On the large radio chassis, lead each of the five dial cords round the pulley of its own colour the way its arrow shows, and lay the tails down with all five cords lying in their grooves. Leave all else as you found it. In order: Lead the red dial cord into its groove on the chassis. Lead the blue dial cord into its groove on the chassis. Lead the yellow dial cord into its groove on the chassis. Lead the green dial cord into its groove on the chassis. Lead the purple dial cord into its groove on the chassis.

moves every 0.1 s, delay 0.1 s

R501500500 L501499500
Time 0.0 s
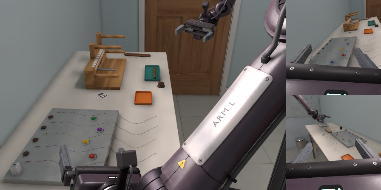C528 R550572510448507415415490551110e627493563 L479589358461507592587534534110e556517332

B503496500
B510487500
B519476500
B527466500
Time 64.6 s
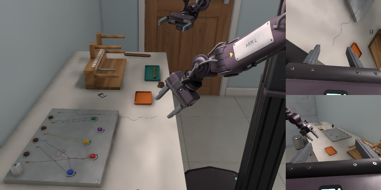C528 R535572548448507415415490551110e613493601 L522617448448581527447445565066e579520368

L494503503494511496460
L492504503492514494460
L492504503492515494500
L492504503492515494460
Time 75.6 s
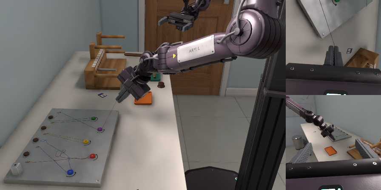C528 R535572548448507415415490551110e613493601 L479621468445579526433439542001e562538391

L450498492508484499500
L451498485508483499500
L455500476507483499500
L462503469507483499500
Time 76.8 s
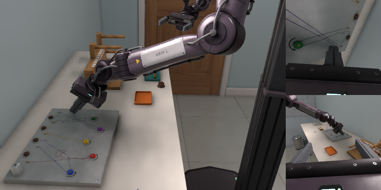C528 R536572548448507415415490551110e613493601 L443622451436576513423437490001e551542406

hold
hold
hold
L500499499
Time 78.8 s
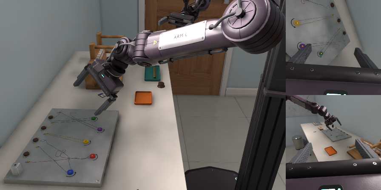C528 R535572548448507415415490551110e613493601 L460603437436576507441445559110e556529377

L519492484488513502500
L519492483488513502500
L520492483488512502500
L520493483488512502500
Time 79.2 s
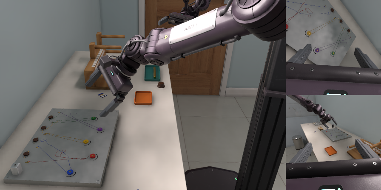C528 R535572548448507415415490551110e613493601 L468600430435576506456456579110e557519366

L520494483487513502500
L520494483487513502500
L519494483488512502500
L517495484490510501500
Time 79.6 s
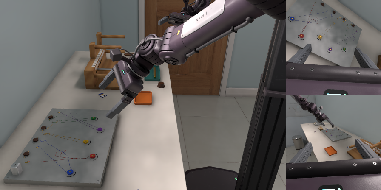C528 R535572548448507415415490551110e613493601 L477597423434575504474472592110e555508359

L514496487492508501500
L508497493495505501500
L503499498
hold
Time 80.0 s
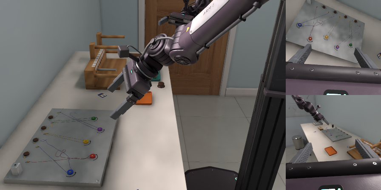C528 R536572548448507415415490551110e613493601 L481596418433574504485481597110e554501355

hold
hold
hold
hold
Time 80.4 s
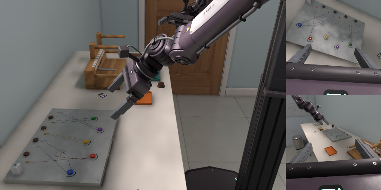C528 R535572548448507415415490551110e613493601 L481596419433574503484481597110e554501355

hold
hold
hold
hold
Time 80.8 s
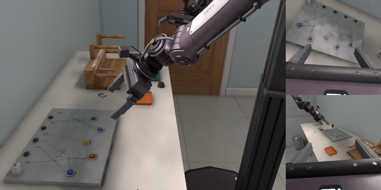C528 R535572548448507415415490551110e613493601 L481596419433574503484481597110e554501355

done
